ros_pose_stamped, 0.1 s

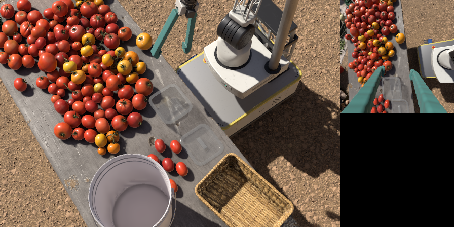R 463 23 262, 29 -7 -95, -93 23 -30, 123. Camera 974 955 1895, -18 -38 -91, -82 56 -7
pose: {position: {x: 0.4629, y: 0.0231, z: 0.2618}, orientation: {x: -0.611, y: 0.777, z: -0.118, w: 0.094}}
gripper: {position: 0.1225}

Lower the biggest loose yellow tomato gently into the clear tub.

pose: {position: {x: 0.4630, y: -0.0287, z: 0.2367}, orientation: {x: -0.616, y: 0.772, z: -0.157, w: 0.024}}
gripper: {position: 0.1155}
